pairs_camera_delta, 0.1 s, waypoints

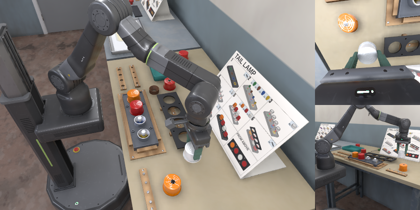R 122 149 784, 0 73 69, -24 -67 71, 57. Base. Camera 760, 0 -73 -69

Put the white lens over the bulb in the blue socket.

position x=-54 y=-45 z=+34 rotation rx=+0.0 ry=+0.0 rz=+0.2 grip=-6 | base forward=+1 left=+0 turn_left=+0.0
